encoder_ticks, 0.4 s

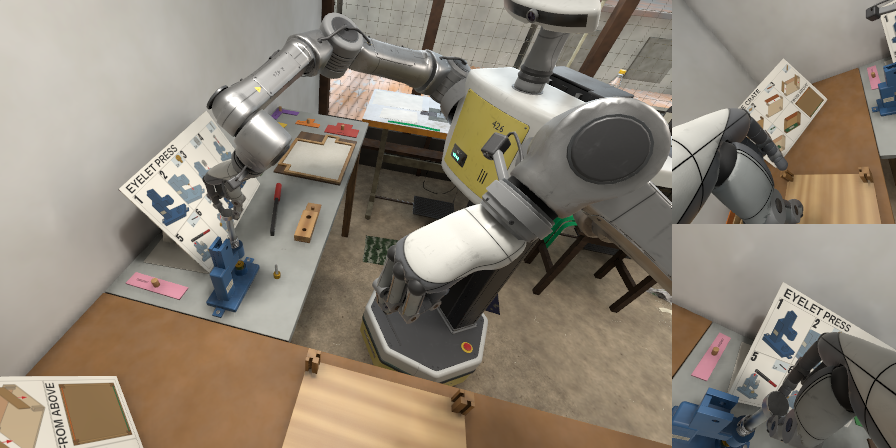R joints 108 21 -102 52 -96 83 -82, 758 -9 231, 1 0 -100, 69 -72 1, 11, tips 15 31 134, 18 70 135, 7 48 68, -11 46 60. L joints 45 86 -11 127 82 -91 51, 547 392 388, 0 0 -100, -100 0 0, 22, tips 14 -24 134, 16 -78 135, 7 -47 80, -11 -43 72. Torso joints 696. Base. Camera 720 559 712, -27 -67 -69, -95 31 7
3274,2289,889,2645,957,2992,1120,11,15,31,134,18,70,135,7,48,68,-11,46,60,2563,3029,1928,3498,2981,1009,2624,22,14,-24,134,16,-78,135,7,-47,80,-11,-43,72,696,0,0,2048

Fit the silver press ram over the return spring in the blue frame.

3251,2278,881,2647,944,2975,1140,0,18,52,128,20,50,128,7,48,68,-11,45,61,2563,3029,1928,3498,2981,1009,2624,22,14,-24,135,16,-77,135,7,-47,80,-11,-43,72,697,0,0,2048
